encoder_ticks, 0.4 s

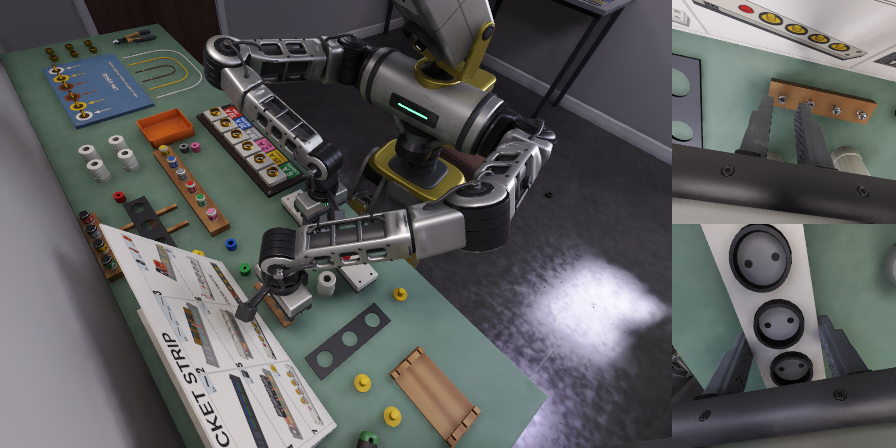R joints 99 26 -111 122 87 -71 18, 320 -62 31, 1 1 -100, 98 -22 1, 59. L joints 102 6 -120 62 115 -71 39, 536 37 52, 1 0 -100, -19 -98 0, 22. Torso joints 391. Base. Camera 720 251 696, -51 -34 -79, -64 76 9
3175,2349,786,3441,3042,1244,2248,59,3204,2112,682,2757,3354,1243,2489,22,391,0,0,2048

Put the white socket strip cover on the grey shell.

3162,2352,775,3440,3025,1257,2248,49,3204,2110,683,2752,3356,1239,2486,22,389,0,0,2048
